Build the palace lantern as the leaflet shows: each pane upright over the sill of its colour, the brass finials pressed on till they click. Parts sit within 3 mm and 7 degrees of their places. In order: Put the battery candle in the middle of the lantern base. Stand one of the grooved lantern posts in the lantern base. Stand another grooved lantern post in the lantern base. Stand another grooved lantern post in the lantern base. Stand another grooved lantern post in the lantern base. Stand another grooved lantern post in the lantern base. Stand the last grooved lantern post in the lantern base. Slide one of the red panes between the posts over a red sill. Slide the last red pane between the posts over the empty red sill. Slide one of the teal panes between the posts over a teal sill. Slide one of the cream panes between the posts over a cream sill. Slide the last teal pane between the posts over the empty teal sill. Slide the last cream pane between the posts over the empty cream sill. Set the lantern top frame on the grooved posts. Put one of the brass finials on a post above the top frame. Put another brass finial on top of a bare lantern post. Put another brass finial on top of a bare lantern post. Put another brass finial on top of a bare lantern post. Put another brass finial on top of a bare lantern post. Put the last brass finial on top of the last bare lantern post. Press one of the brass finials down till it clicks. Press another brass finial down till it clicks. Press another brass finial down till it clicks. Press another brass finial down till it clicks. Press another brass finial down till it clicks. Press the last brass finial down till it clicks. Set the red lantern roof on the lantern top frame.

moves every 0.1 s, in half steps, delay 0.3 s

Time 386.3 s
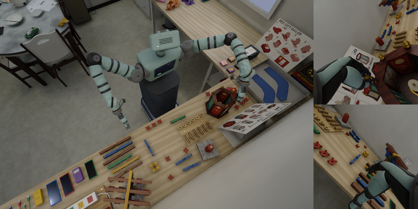C563 R431773359500600500550500414080t513490603i518589604m503590605e394683429 L634757394500600497506503600008t513471605i518450605m504450605e623705490

L499508502
L499500502500500500500t501494498i500503499m500503499
hold
hold
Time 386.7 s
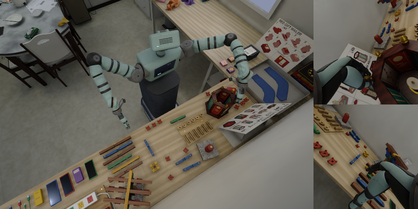C563 R431773359500600500550500414080t513490603i518589604m503590605e394683429 L634761394502600497506503600008t513471605i518451605m503451605e623706489

hold
hold
hold
L499502502
L499506502t500496499i499503499m500502499
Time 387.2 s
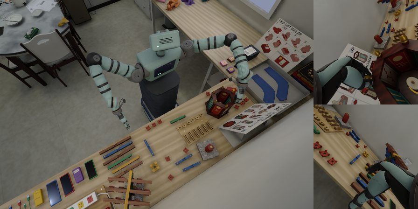C563 R430773359500600500550500414080t513490603i518589604m503590605e394683429 L634761394502600497506503600008t513471604i518450605m503451605e623706489

L498504504t500499500i500501500m500501500
Lt500501500i500499500m500499500
Lt500501500i500499500m500498500
Lt500502500i500498500m500498500
Lt500502500i500497500m500497500
